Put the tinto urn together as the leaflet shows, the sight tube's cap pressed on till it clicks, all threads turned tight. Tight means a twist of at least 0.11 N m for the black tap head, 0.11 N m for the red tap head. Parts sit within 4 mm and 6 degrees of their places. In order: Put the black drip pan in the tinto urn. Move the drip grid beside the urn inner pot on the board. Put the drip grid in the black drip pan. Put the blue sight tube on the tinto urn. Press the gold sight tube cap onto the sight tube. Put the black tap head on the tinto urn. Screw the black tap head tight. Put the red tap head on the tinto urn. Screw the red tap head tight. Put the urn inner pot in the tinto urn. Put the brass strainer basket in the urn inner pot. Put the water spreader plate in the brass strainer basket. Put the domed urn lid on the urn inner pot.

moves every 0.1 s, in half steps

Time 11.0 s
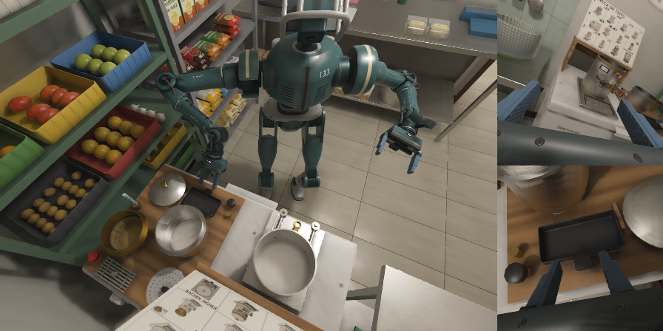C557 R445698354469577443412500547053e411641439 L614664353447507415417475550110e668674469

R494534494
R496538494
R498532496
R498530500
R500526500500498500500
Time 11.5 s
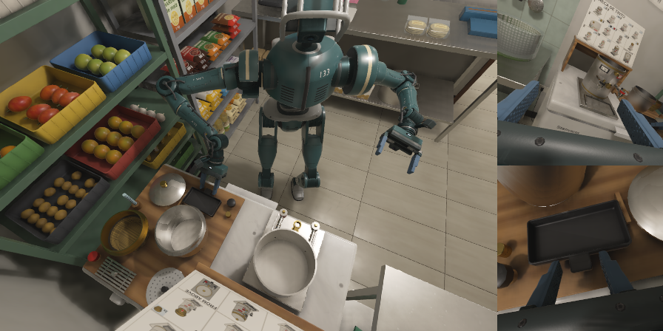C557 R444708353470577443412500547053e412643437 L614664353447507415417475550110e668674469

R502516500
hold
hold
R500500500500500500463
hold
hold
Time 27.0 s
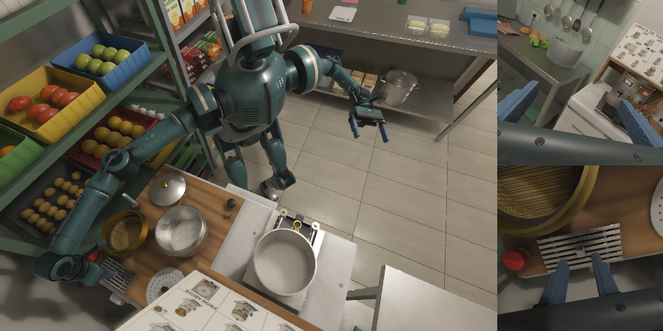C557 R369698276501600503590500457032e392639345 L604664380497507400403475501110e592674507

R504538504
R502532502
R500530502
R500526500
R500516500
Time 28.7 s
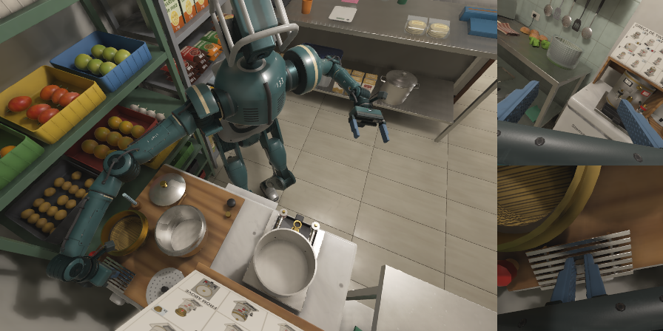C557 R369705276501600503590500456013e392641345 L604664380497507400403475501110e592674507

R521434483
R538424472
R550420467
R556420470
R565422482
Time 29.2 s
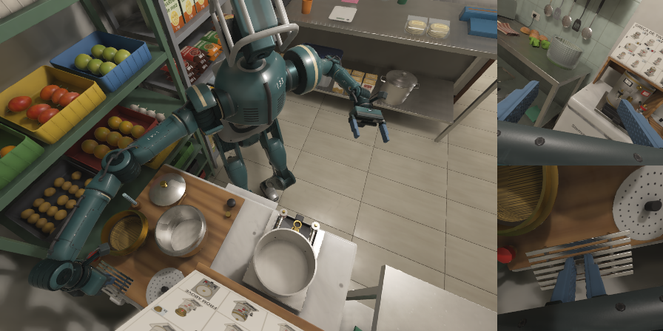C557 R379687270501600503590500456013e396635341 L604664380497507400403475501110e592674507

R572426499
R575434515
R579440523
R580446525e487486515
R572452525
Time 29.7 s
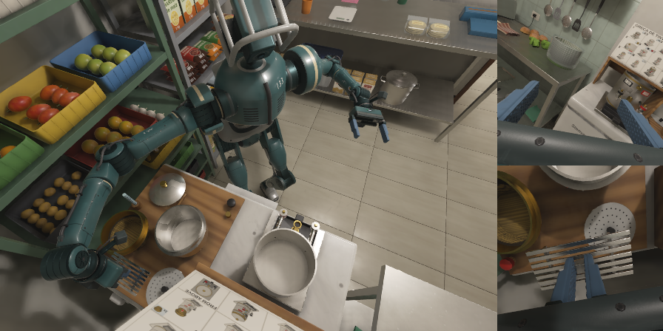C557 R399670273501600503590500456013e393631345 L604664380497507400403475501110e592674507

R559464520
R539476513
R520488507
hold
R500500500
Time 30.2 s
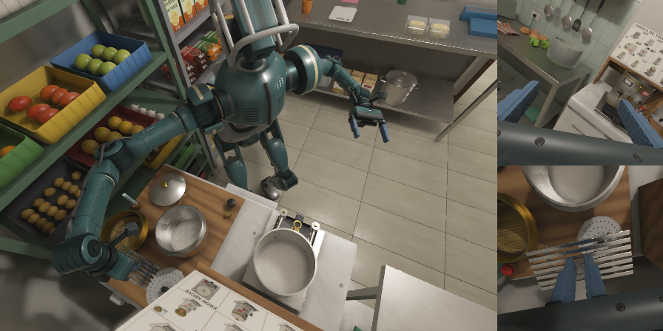C557 R408664276502600503590500456013e393630345 L604664380497507400403475501110e592674507

hold
hold
B499502501
B498508501
B496514500
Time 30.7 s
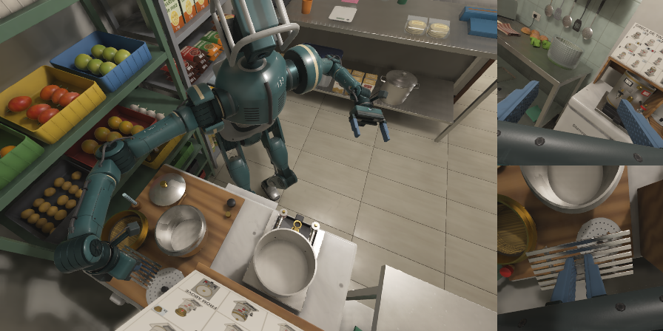C557 R410665277502600503590500456013e394629346 L605664381497507400403476501110e593674508

B495520499
B493525499
B492530500
B491533500
B490534500
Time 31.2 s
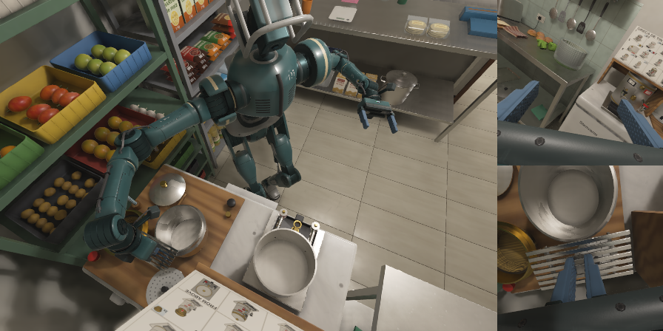C557 R421664288502600503590500456013e404629356 L617664392497507400403475501110e604674518

B490536499
B490536499
B490536499
B491533500
B492531500
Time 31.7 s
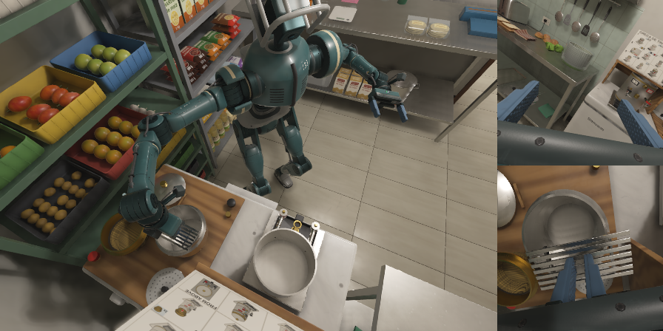C557 R435664302502600503590500456013e418630370 L630664405497507400403475502110e618674531

B493527500
B494523499
B495518500
B496512500
B498506500
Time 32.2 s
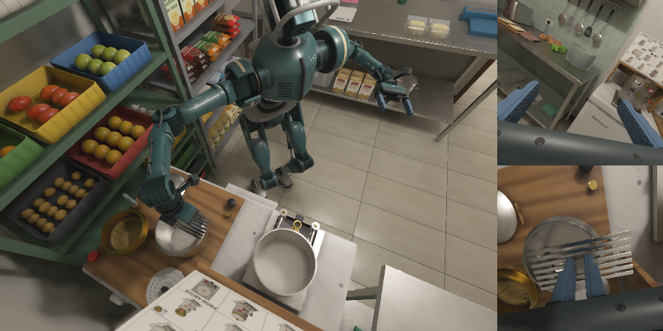C557 R442664309502600503590500456013e426630378 L638664412497507400403475502110e626674539

hold
hold
hold
hold
R502498504500496500500
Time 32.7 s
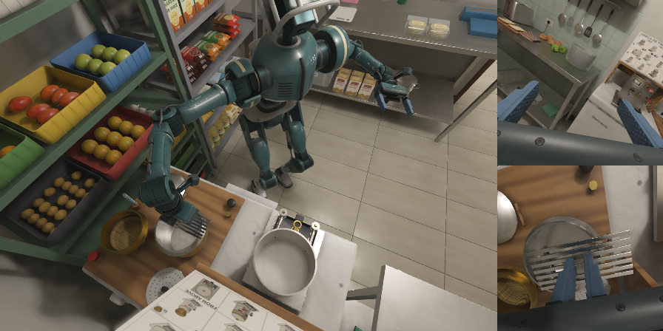C557 R442664309502600503590500456013e426630378 L638664412497507400403475502110e627674540

R505498520500480500500
R509498539500462500500
R514498559500438500500
R517500571500422498500
R519502575502412498500
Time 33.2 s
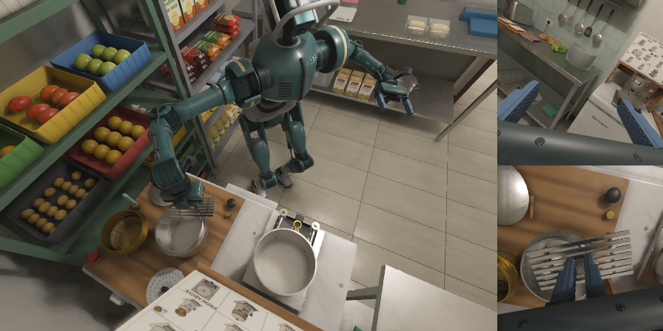C557 R445664323500600503600500505013e420634386 L638664412496507400403475502110e627674540

R517504575502408498500
R516506567502408500500
R512508561502408500500
R510512553502408498500
R509514547502408498500
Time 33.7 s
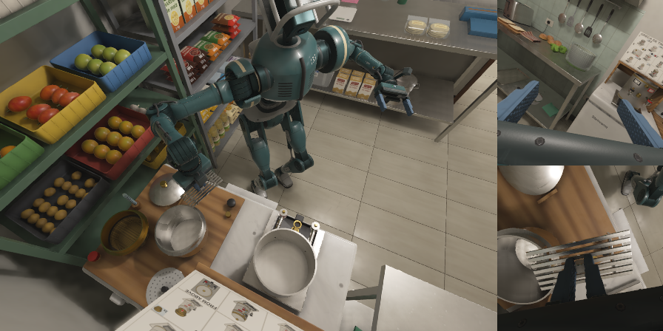C557 R449667339498600502563500578013e413640396 L638664412496507400403475502110e627674540

R507518541502408498500e488522527
R504520534502408498500e490522525
R502524528500408500500e490522525
R500532524500406500500e490520527
R497550516502408498500
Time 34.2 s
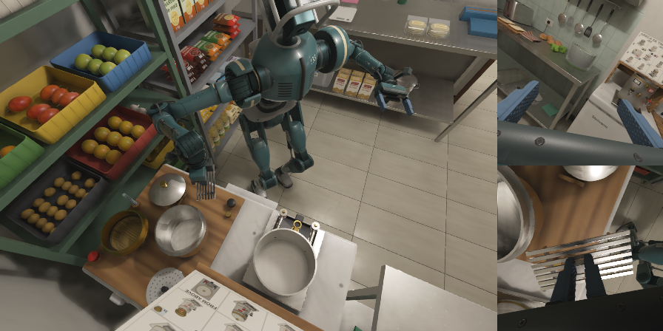C557 R450674347497600499482500598013e410646403 L638664412496507400403475502110e627674540

R493568508502414498500
R489584491500440498500
R484592477500466500500
R484590471500484500500e500500500
R486584473498492500500e502500494
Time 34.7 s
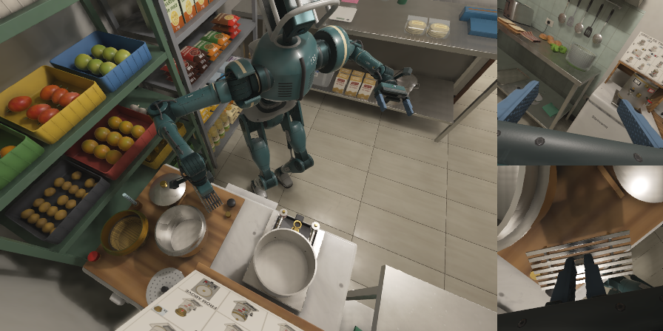C557 R446697343497600499445499584013e408647407 L638664412497507400403475502110e627674540

R491566481e502500494
R497546492
R500522498500500500500
hold
hold
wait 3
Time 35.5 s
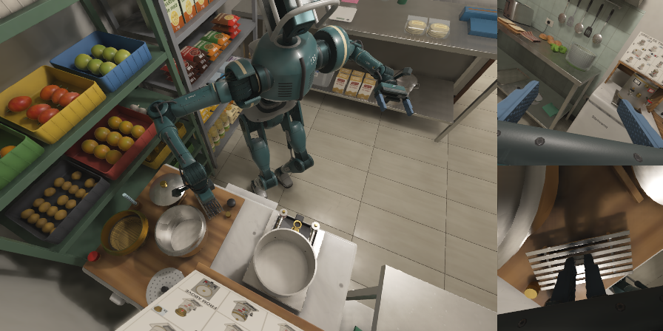C557 R445706341497600498445500583013e409647407 L638664412497507400403475502110e627674540

R498498502
hold
hold
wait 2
R500504500
R500508500
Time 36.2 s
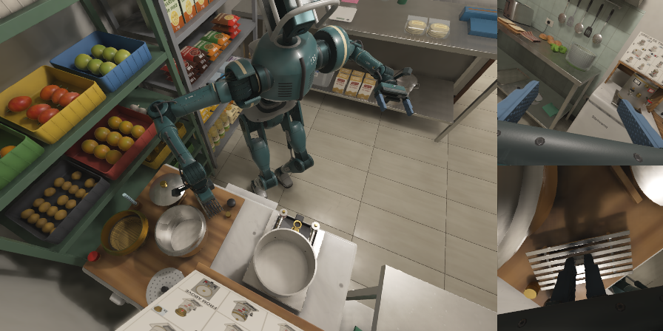C557 R445706341497600498445500583013e409647407 L638664412497507400403475502110e627674540

R500510500
R500512500
R500512500
R500510498
R500498500
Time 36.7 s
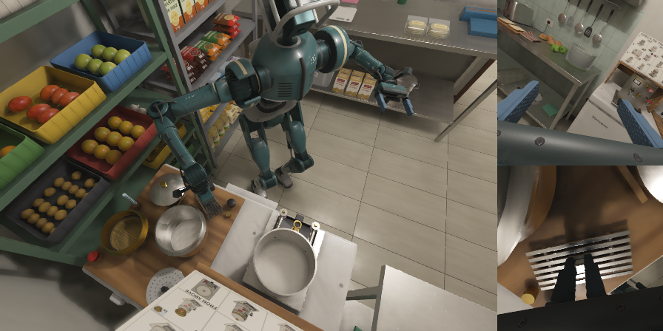C557 R445708341497600498445500583013e409647407 L638664412497507400403475502110e627674540

hold
hold
hold
hold
R500500500
R500500500500500500515
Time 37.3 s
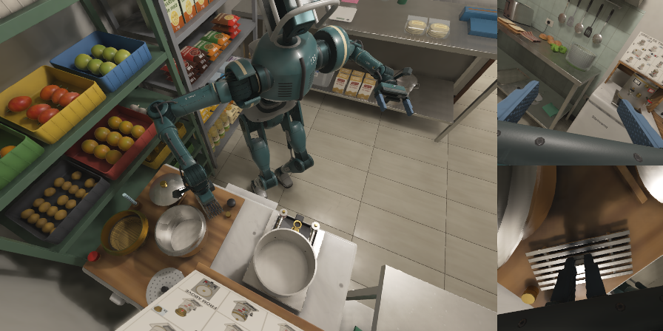C557 R445708341497600498445500583013e409647406 L638664412497507400403475502110e627674540

hold
hold
hold
hold
R500500500496500506500
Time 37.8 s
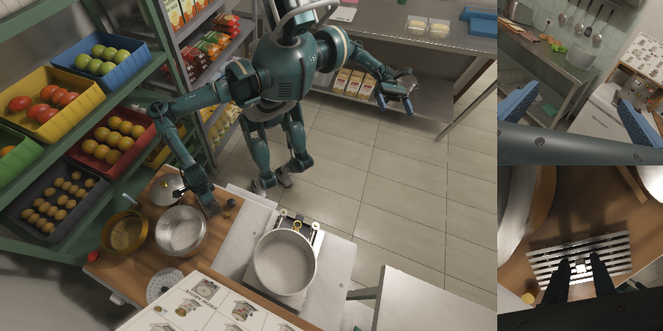C557 R445708341497600498445500583028e409647406 L638664412497507400403475502110e627674540

R500498500491500513500
R500496500485500521500
R500494500480500529500
R500496502480500531500
R500496500480500531500
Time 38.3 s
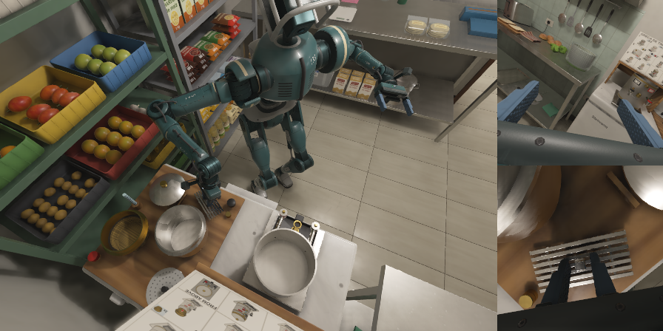C557 R445707341475595483445500583028e409645406 L638664412497507400403475502110e627674540

R500496498480500531500
R500496498478498531500
R498500500480498531500
R498500500482500529500
R500500500487500521500
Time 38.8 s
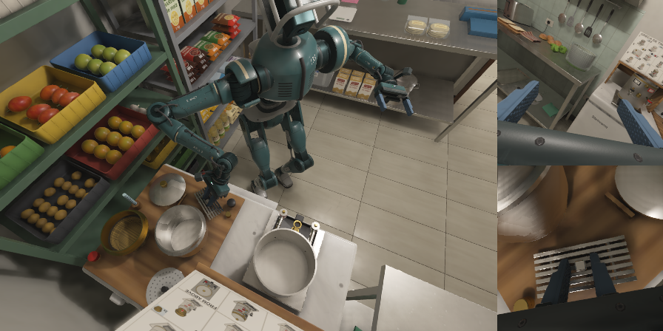C557 R445706341450580467445500583028e411643400 L638664412497507400403475502110e627674540

R502500500489500513500
hold
R500500500498500502500
hold
R500500500500500500472
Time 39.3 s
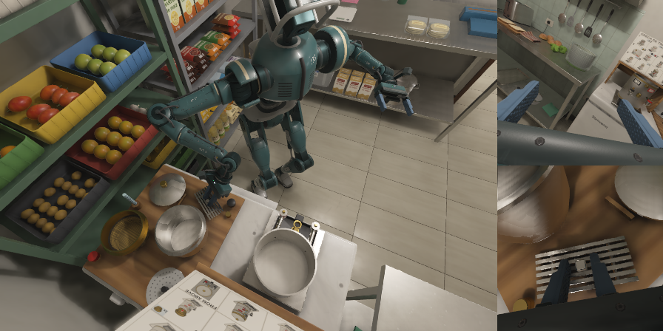C557 R445706341447577464445501583027e412642397 L638664412497507400403475502110e627674540

hold
hold
hold
hold
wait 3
R498476502
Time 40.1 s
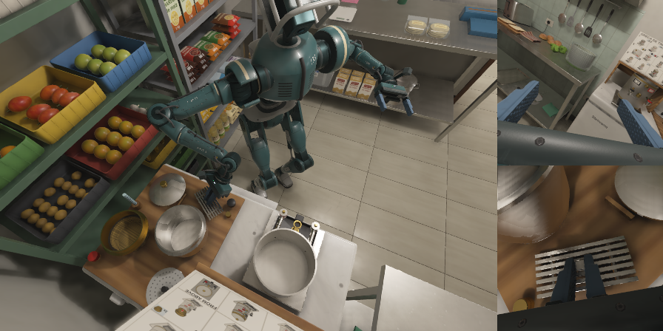C557 R445706341447577464445501583013e412642397 L638664412497507400403475502110e627674540

R498448504502500502500
R501426508500496502500
R515422511500492500500
R553438512500488500500
R592462508500482502500
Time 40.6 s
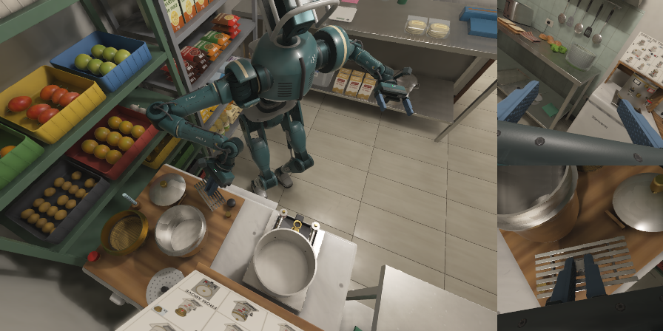C557 R452689343449577461439500579013e411642399 L638664412497507400403475502110e627674540

R612480504500480502500
R616488504500480500500
R614492504500480498500e578462409
R614492504500480498500e586460414
R616492502500480500500
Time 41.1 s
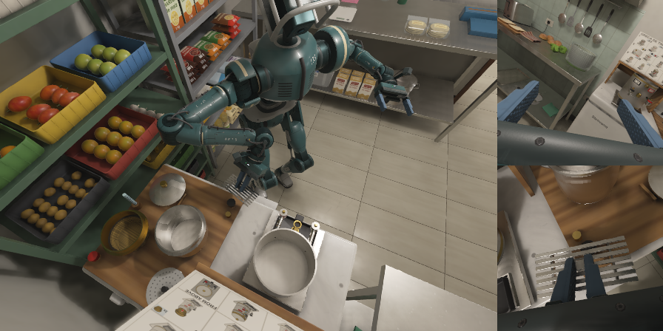C557 R480686344456576452426500568013e430634375 L638664412497507400403475502110e627674540

R616496502502478500500
R617498494502478498500e606472441
R613502486500480498500e605464453
R610506469500482500500e601470463
R603512455500482500500
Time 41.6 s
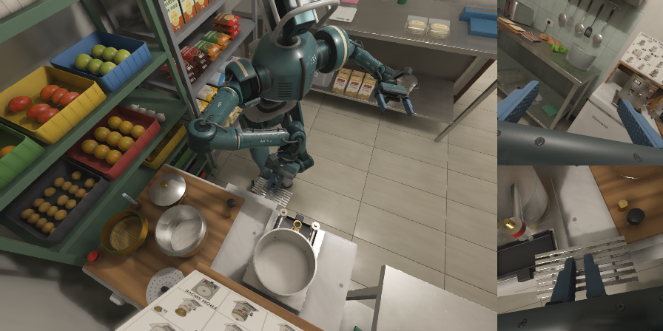C557 R513686340466576445415499552013e457626360 L638664412497507400403475502110e627674540

R594522438500486498500
R581528425500488498500
R564530416500490498500
R548530415
R531526430498496500500
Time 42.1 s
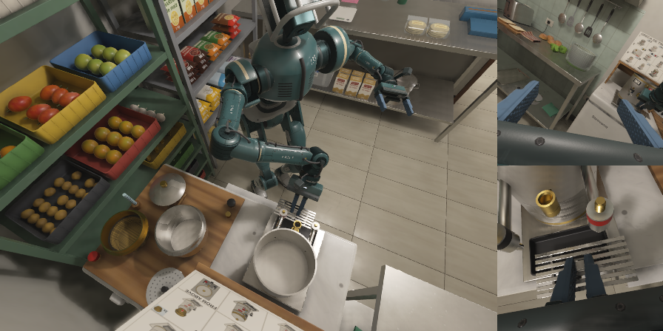C557 R531693320471577443411500545013e474630355 L638664412497507400403475502110e627674540

R517520449
R506510472
hold
hold
hold
hold
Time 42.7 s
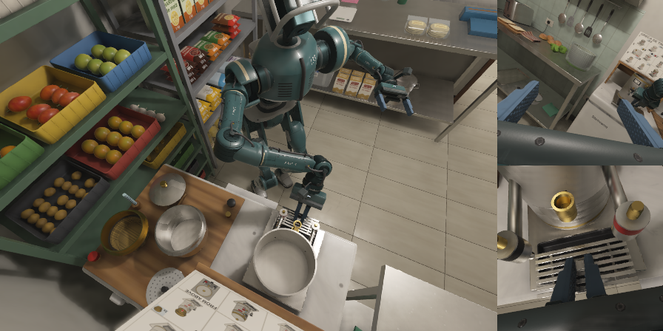C557 R532695315471576442410500544013e477632355 L638664412497507400403475502110e627674540

R498500496
R497500490
R495502488
R495502490
R495502492
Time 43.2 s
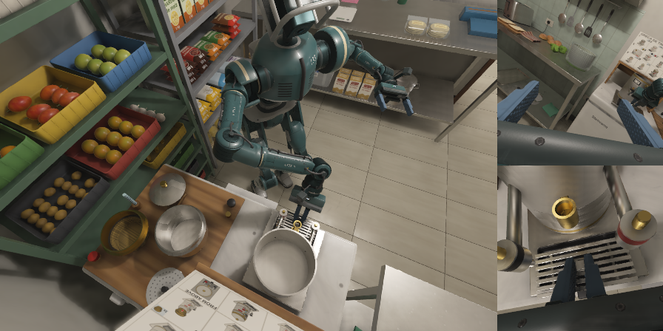C557 R532696313471576442410500544013e476632355 L638664412497507400403475502110e627675540

R495502490
R495502490
R497502490
R497502490
R497502490
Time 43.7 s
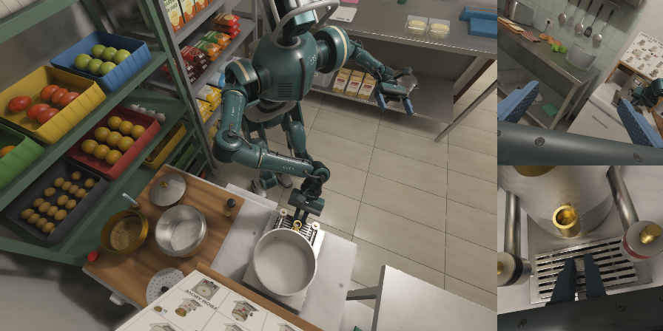C557 R530697310471576442410500544013e476633355 L638664412497507400403475502110e627675540

R498506494
R500510498
R500512502
R500510502
R500510502
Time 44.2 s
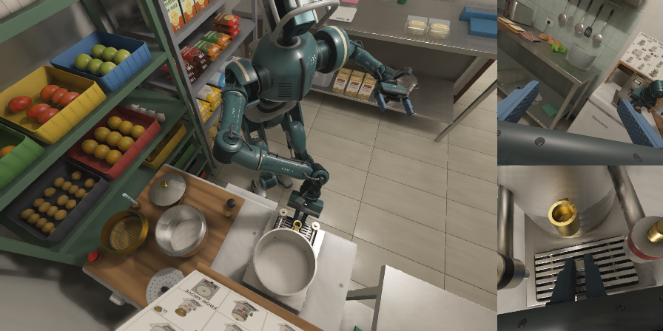C557 R530699309471576442410500544013e476634355 L638664412497507400403475502110e627675540

R500510500
R500512500
R500512500
R500510500
R500506500
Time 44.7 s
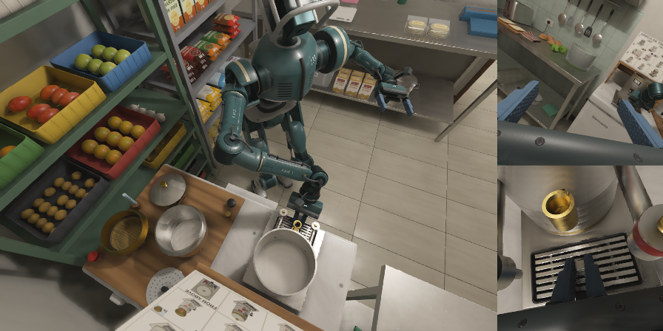C557 R530702309471576442410500544013e476635355 L638664412497507400403475502110e627675540

hold
hold
R500504500502500500523
hold
hold
hold
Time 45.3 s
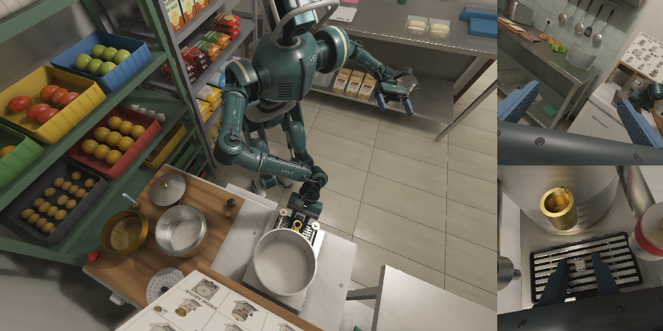C557 R530703309472577443410500544036e476636355 L638664412497507400403475502110e627675540

hold
hold
R503496508
R514488529
R515476549
R498464562500502502500
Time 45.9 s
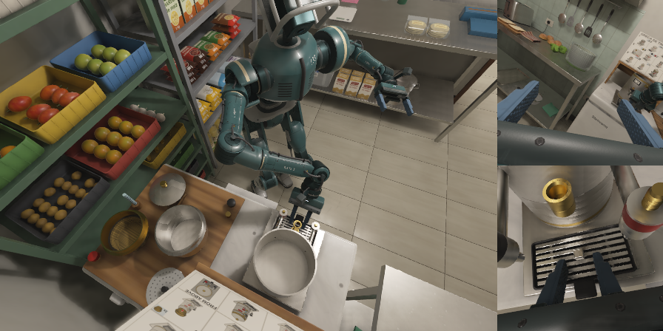C557 R532700315472577442410500544036e477634355 L638664412497507400403475502110e627675540

R469454566500506502500
R436448558500508500500
R413448548500508500500
R399452541500508500500
R395458535500510500506e402482533
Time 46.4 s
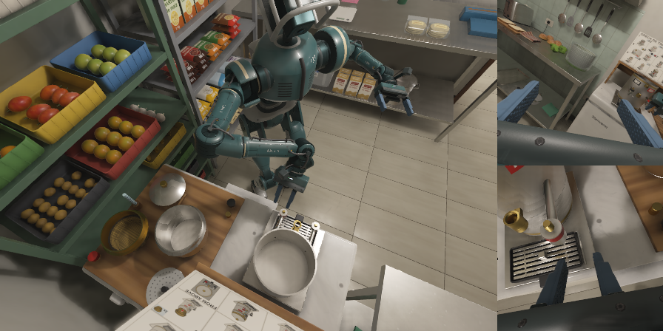C557 R515687329469576444413500549036e460629358 L638664412496507400403475502110e627675540

R392464529500510502500
R390468525500510502500
R386474520502510500500
R385478518502508500500
R385482514500508502500
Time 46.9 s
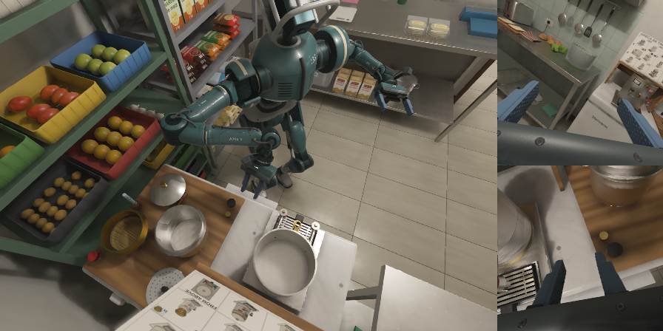C557 R489680336465577447417500555042e431631374 L638664412496507400403475502110e627674540

R385484512500510502500
R385484510500510502500
R385484510500508500500
R385484510500508500500
R385486510500508502500e459560603
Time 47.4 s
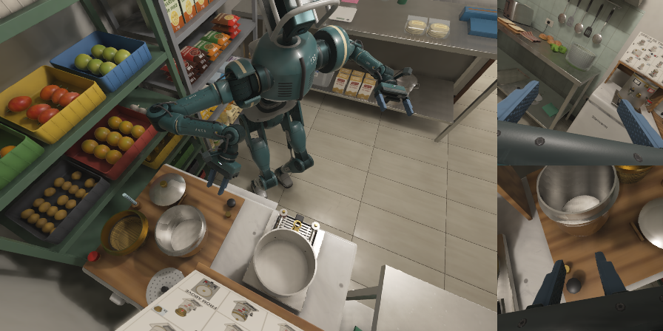C557 R455676339461577450421500562042e411643401 L638664412496507400403475502110e627674540

R387486510500510502500e469558598
R385488510500510502500e482550591
R383490508500508502500e488542587
R385492504500508500500e495530572
R386494502500508500500e498524562
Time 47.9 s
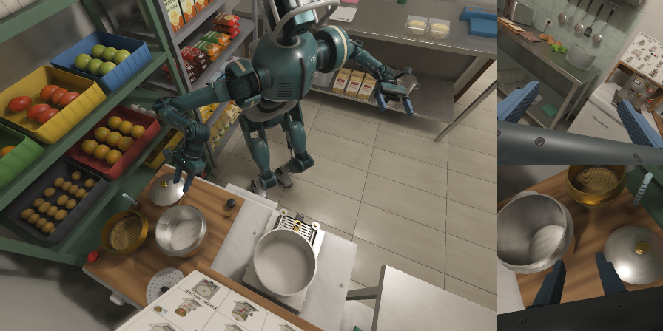C557 R425673342457577453426500568042e406656424 L638664412496507400403475502110e627674540

R386498500500508502500e501518552
R386502500500508502500e503516538
R384504496498510502500e502510530
R386508494498510502500e501504520
R386508492500508500500e499498510
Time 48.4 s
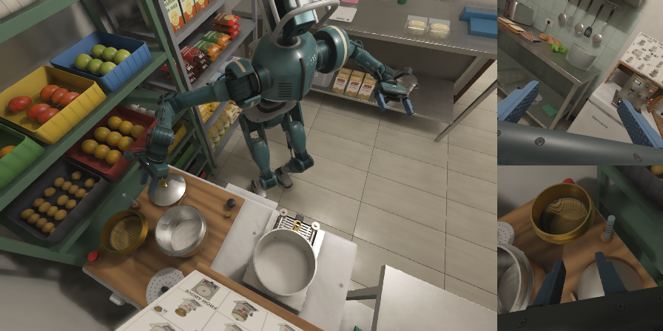C557 R397674342453577456432500573042e407659434 L638664412497507400403475502110e627675540

R392512491500508500500e500498500
R404512490e500500494
R428510491500504502500
R454504493500504502500
R480502495
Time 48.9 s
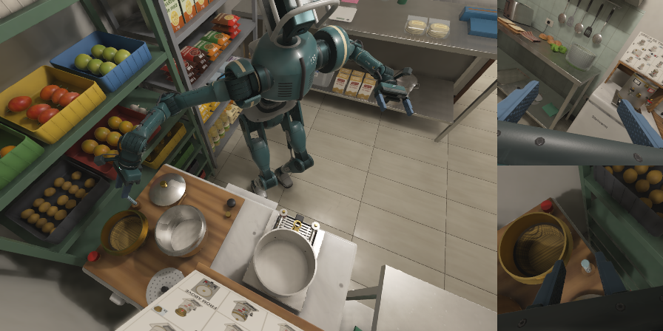C557 R372677340451577460436499577042e407659433 L638664412496507400403475502110e627674540

R496500498
hold
hold
R498516500
R494534500498500498500
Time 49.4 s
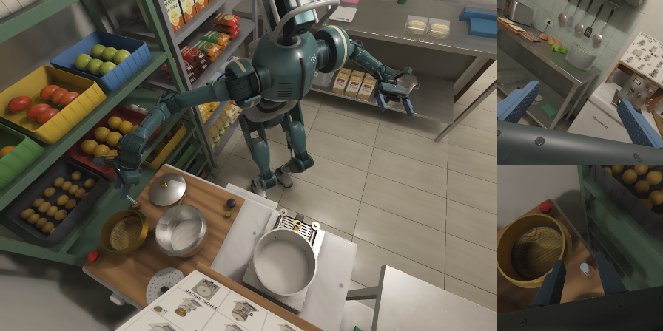C557 R371679340450577459436499577042e407659433 L638664412497507400403475502110e627674540

R494542500e503514510
R496542500e504514506
R498538500e504512506
R500532500e504508506
R502518500
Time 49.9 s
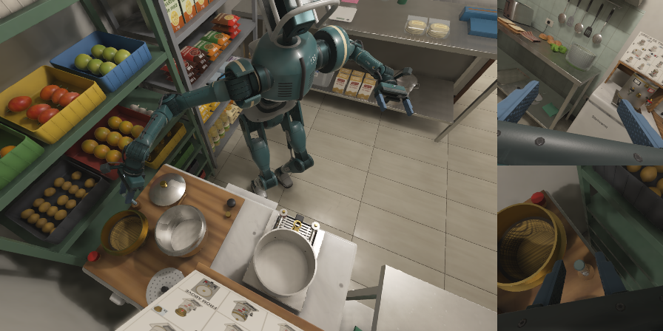C557 R370688339451577459436500577042e407661435 L638664412496507400403475502110e627674540

hold
hold
R500500500500500500467
hold
hold
hold
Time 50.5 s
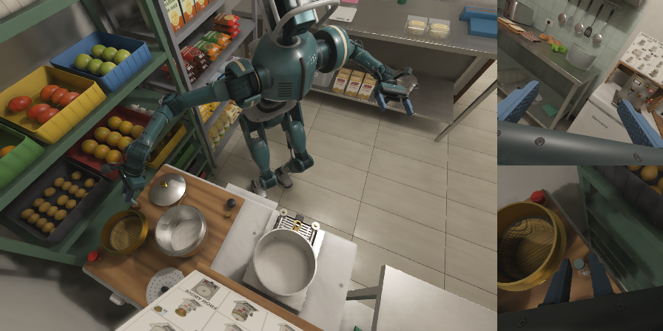C557 R370689339451577459436500577020e407662435 L638664412497507400403475502110e627674540

hold
hold
hold
R500500500500500500496
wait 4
R500476500
R502450500
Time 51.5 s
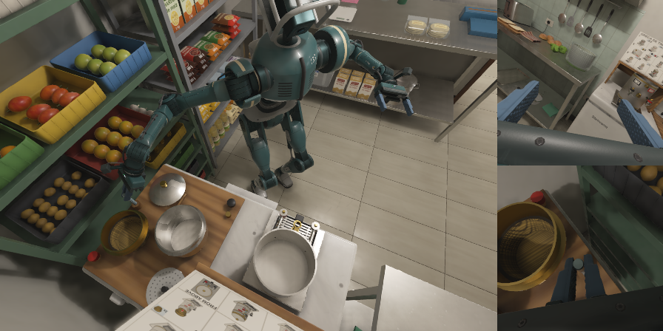C557 R370687340451577459436500577013e407661435 L638664412497507400403475502110e627674540

R518430501500498500500e495486486
R538426501502494500500e497490488
R566436502502488500500e498494494
R592450504502484498500e498494498
R602462505502482498500e498496496
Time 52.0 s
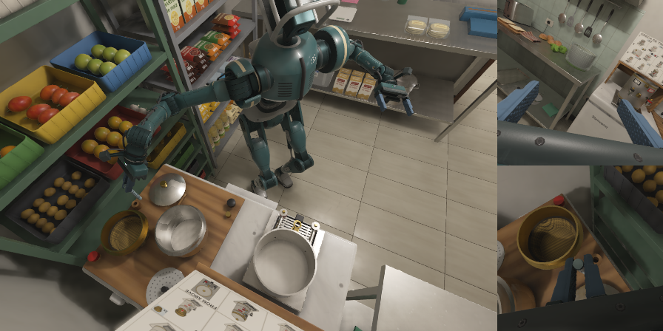C557 R383671340454577456430500572013e406658433 L638664412497507400403475502110e627674540

R608464503502480498500e499496488
R608466501502482498500e499494478
R608466501502482496500e500490468
R608468497504480496500e499484460
R607468495504480496500e497470458
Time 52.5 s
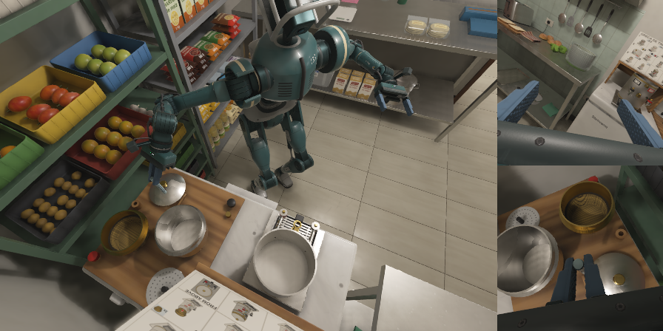C557 R411661341464579450419500559013e406656427 L638664412497507400403475502110e627674540

R607470491502482498500e497460454
R609472487502482498500
R609474483502480498500
R608474481502480498500
R606476477502482498500
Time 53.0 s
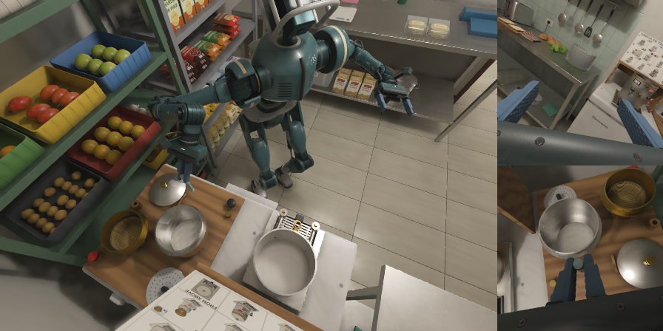C557 R440653337474580446410500544013e407646411 L638664412497507400403475502110e627674540

R606478475504482498500
R608478473504480498500
R606480473502482498500
R606480473502482498500
R606480473502480498500e553458429
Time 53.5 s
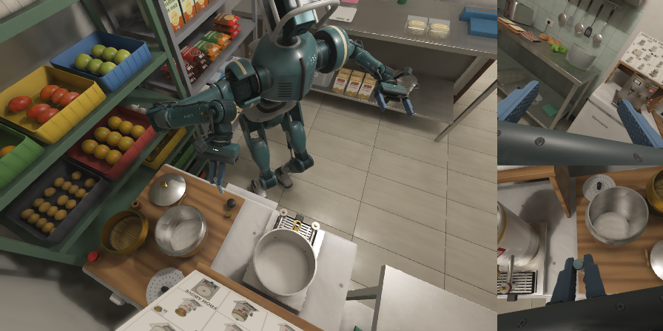C557 R469647330483582445404499528013e417636389 L638664412497507400403475502110e627674540

R608480473502480498500e559456432
R606478473502482498500e560456438
R608480473502482498500
R606480473502480498500
R608482473502480500500
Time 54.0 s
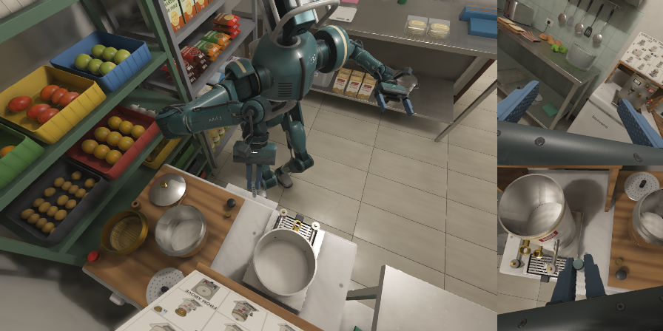C557 R497641323494583445401500511013e434625372 L638664412497507400403475502110e627674540

R606482473502482500500
R604482473502482498500
R596484476502482498500e568474472
R573488481500486498500
R549490487500492498500
